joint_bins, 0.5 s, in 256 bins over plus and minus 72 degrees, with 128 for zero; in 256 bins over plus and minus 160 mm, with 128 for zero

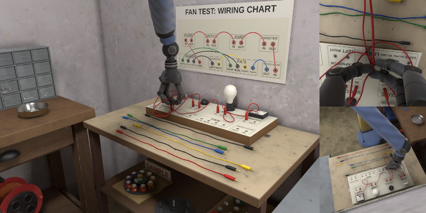R joints 87 15 -124 57 -58 14 53, 960 -164 71, 1 0 -100, 9 100 0, 0, tips 0 -11 159, 15 15 161, -15 2 159. Torso joints 920. Base. Camera -93 -909 496, 75 58 -32, 60 -80 -4

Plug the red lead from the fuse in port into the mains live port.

127 128 128 127 128 128 128 1 128 128 128 128 128 128 128 128 128 128 128 128 128
